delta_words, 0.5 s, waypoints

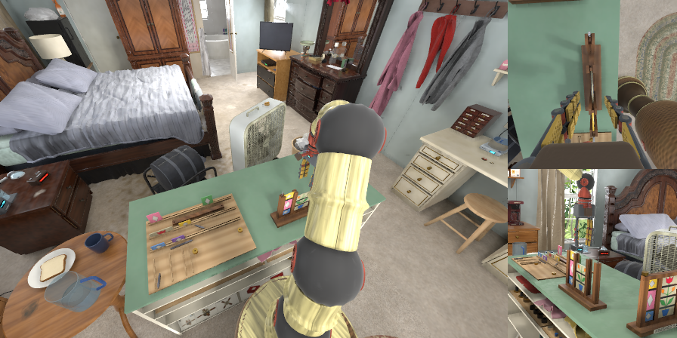R 257 672 636, 1 100 1, 40 0 -91, 52. Base. Camera 954, 0 69 72, 100 0 0

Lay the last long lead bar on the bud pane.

R left 42 up 57 near 14 ccw 18 open 62 B500500500
